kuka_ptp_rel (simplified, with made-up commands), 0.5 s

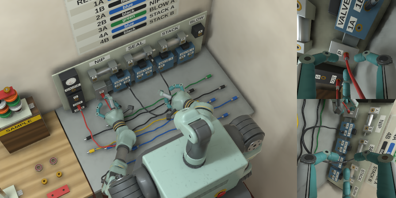R joints -7 7 -5 134 33 -73 36, 475 -164 210, 88 23 -42, 47 -23 85, 42, tips 0 -29 132, 25 14 132, -25 14 132. L joints 22 3 -45 58 78 44 -26, 646 62 76, 100 -3 -6, -6 -76 -64, 42, tips 0 29 132, 25 -14 132, -25 -15 132. Torso joints 509. Base. Camera -333 335 1761, 45 -23 -86, -47 -88 -1

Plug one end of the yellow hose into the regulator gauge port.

R: PTP_REL {A1 0.01, A2 -0.01, A3 -0.02, A4 -0.13, A5 -0.05, A6 0.11, A7 -0.05}
R: GRIP(42.1)
L: PTP_REL {A1 -10.71, A2 11.41, A3 1.06, A4 29.88, A5 28.23, A6 -5.60, A7 -28.40}
L: GRIP(41.8)
